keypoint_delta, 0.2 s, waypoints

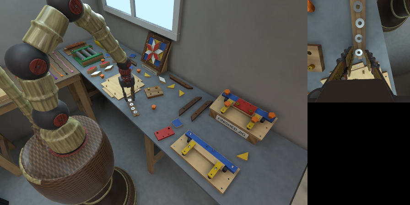R -175 777 813, 0 100 0, -91 0 -42, 34. Base. Camera 820, -1 71 70, 100 1 0

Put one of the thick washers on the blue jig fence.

R500508499500499501500500501 B500500500
